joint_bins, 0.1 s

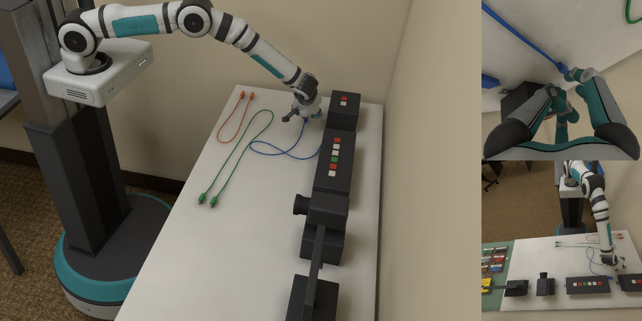R joints -19 74 55 -132 -50 74, 703 378 54, -3 59 -81, -5 80 59, 39, tips 0 28 100, 19 -6 146, 20 28 147, -12 17 147, -19 -6 146. Torso joints 757. Base. Camera 978 -991 1012, -28 70 -66, 93 37 0

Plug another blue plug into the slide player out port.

128 132 126 129 130 126 63 128 128 128 128 128 128 128 128 128 128 128 128 128 128 128 128 128 128 128
